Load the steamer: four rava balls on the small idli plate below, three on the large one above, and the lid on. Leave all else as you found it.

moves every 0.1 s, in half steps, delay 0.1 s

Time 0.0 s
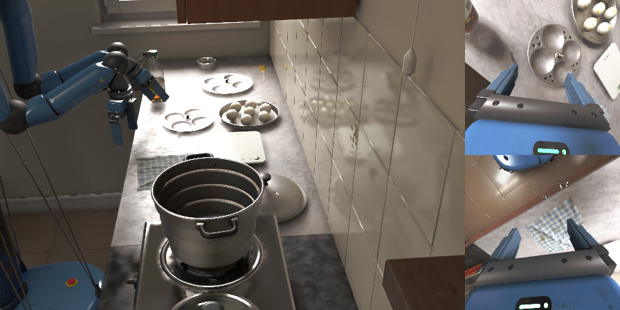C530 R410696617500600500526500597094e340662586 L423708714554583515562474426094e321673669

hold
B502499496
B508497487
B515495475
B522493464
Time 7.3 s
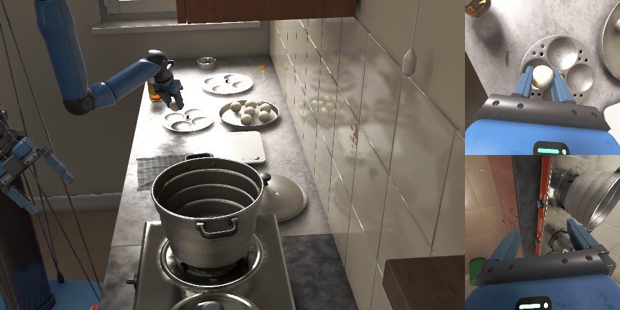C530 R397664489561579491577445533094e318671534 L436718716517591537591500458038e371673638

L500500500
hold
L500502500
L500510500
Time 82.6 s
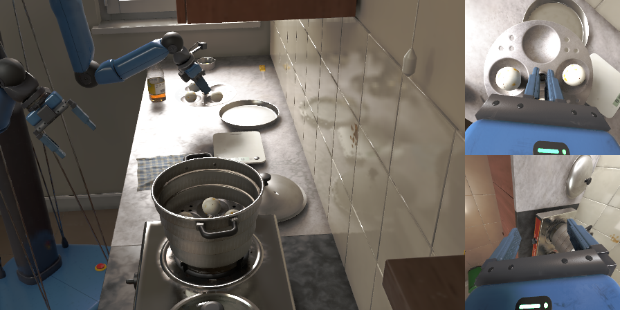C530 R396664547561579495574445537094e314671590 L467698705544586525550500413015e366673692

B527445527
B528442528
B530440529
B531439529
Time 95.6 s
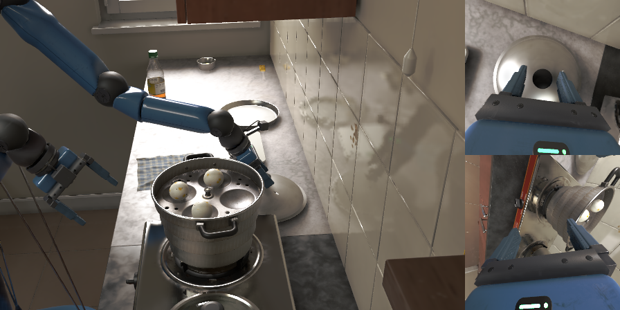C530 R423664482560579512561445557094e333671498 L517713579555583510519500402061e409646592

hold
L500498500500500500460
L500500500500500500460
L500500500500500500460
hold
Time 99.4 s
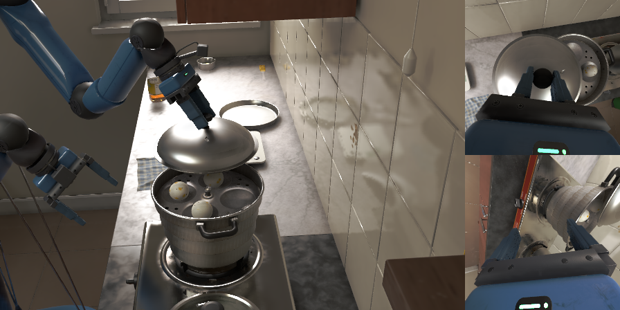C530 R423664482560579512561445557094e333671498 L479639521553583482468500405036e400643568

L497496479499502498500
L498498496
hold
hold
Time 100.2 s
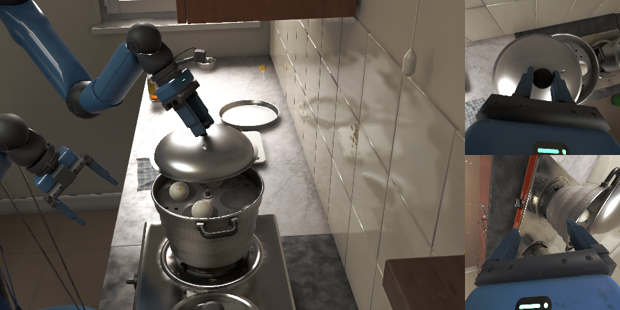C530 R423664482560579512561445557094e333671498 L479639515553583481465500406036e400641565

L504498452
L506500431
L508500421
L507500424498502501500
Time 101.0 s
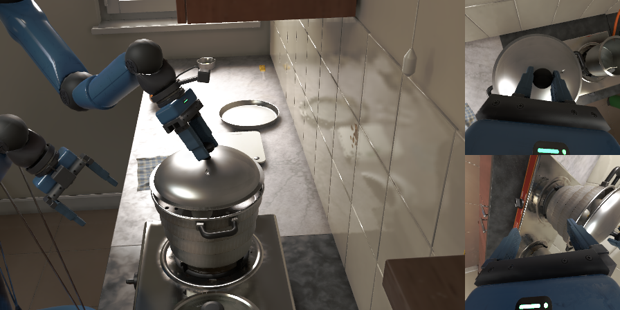C530 R423664482560579512561445557094e333671498 L481642492552583480464500407036e401631554

L499516503
L498514501
L497510499
L500504500
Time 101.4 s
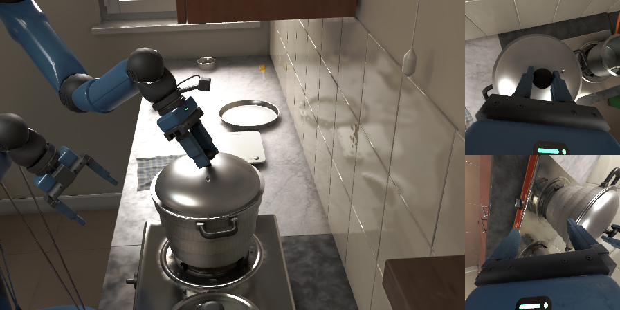C530 R423664482560579512561445557094e333671498 L481646493552583480464499407036e400633555

L500502500
hold
hold
L500504500500500500525
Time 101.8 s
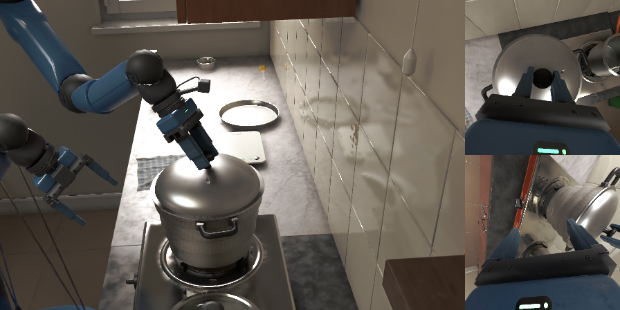C530 R422664482560579512561445557094e332671498 L481647493552583480464500407036e400633555

hold
hold
hold
hold
hold
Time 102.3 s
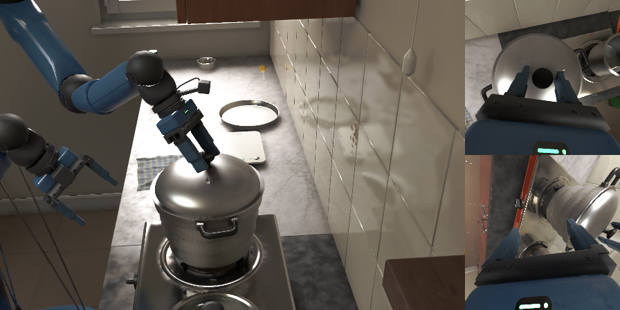C530 R422664482560579512561445557094e332671498 L481647493552583480464500407059e400633555

hold
L498498501
L493488503
L485472507
L470462512499500498500
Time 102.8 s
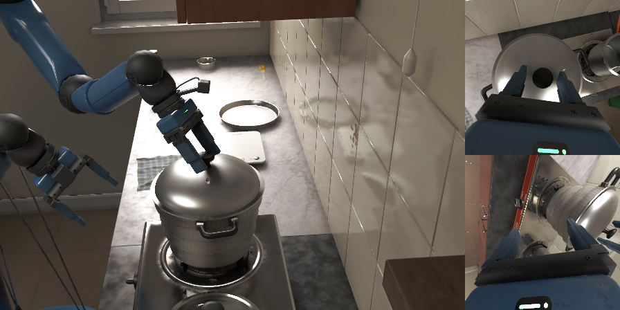C530 R423664482560579512561445557094e333671498 L481646493552583480464500407061e399633555

L449460519497500495500
L434468524497500493500
L423480529497500488500
L421488530497500488500
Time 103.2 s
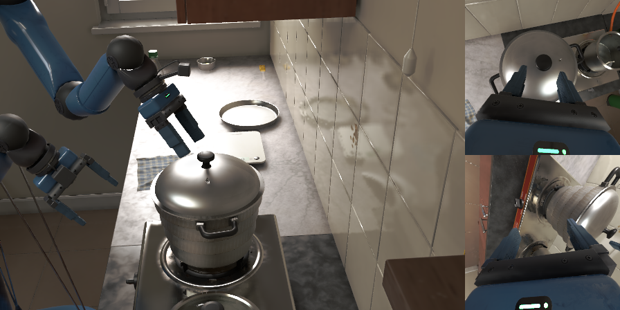C530 R423664482560579512561445557094e333671498 L471639497555581478464499407061e395639556

L423492529495500489500
L436494523496500491500
L457496516499498494500
L477496508
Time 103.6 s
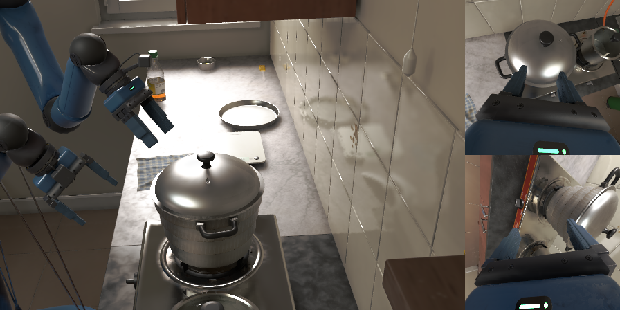C530 R422664482560579512561445557094e333671498 L455636503562575476464499407061e384650561

L493498503499500498500
hold
hold
L500500500
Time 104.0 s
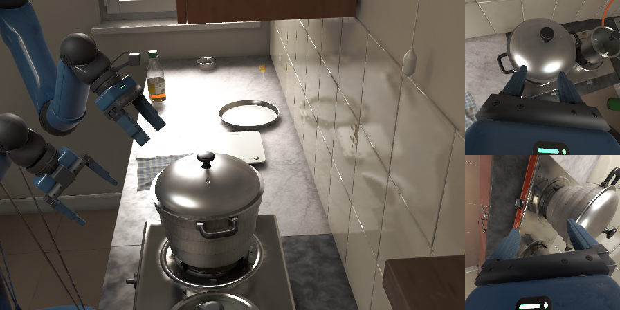C530 R423664482560579512561445557094e333671498 L452636504563573476464500407061e382652561

hold
hold
hold
hold
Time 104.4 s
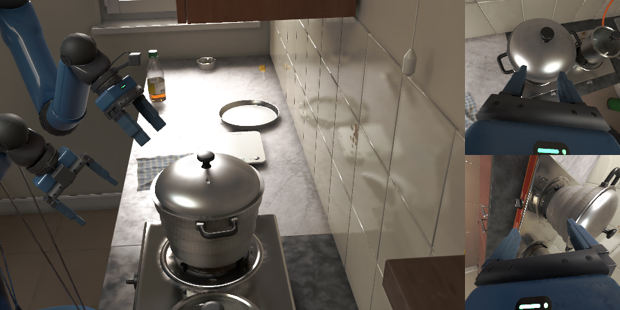C530 R422664482560579512561445557094e333671498 L452636504563573476464500407061e382652561

hold
hold
hold
hold
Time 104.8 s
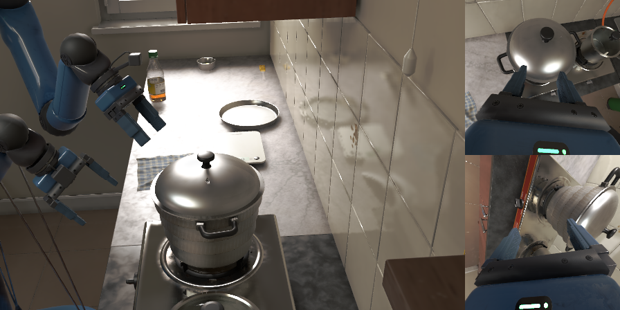C530 R423664482560579512561445557094e333671498 L452636504563573476464500407061e382652561

done
